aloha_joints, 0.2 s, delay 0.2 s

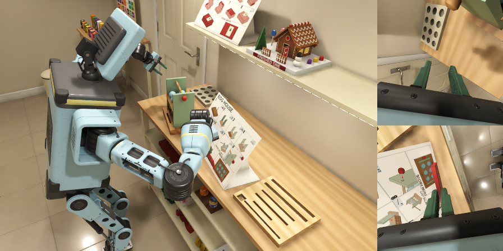R joints 91 60 -69 118 76 -89 -29, 467 -282 167, 25 5 -97, -96 10 -24, 7. L joints 120 80 -97 118 62 -64 -39, 522 426 250, 69 8 -72, -71 -7 -70, 38. Torso joints 478. Base. Camera -29 -1122 999, 35 74 -58, 91 -42 1
[2.086, 1.402, -1.690, 2.067, 1.074, -1.115, -0.680, 0.34, 1.584, 1.052, -1.203, 2.059, 1.332, -1.557, -0.511, 0.06, 0.478, 0.000, 0.000, 0.000]

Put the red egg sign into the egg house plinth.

[2.086, 1.402, -1.690, 2.067, 1.074, -1.115, -0.680, 0.34, 1.584, 1.052, -1.203, 2.059, 1.332, -1.557, -0.511, 0.00, 0.478, -0.022, 0.056, 0.030]
